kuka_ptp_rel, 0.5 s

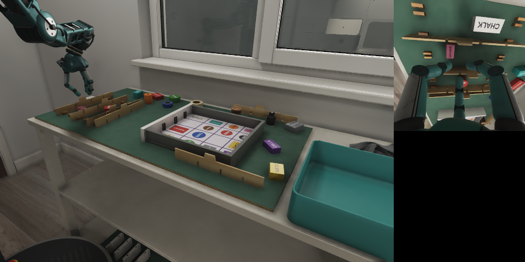R joints -52 32 59 25 -112 58, 336 365 97, 14 -3 -99, 99 1 14, 34, tips 0 -26 152, 22 13 153, -22 13 153. Torso joints 758. Base. Camera 178 -756 407, 49 75 -43, 84 -54 1

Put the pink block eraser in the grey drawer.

PTP_REL {A1 -0.60, A2 -1.34, A3 0.76, A4 1.56, A5 1.57, A6 5.24}
GRIP(34.7)
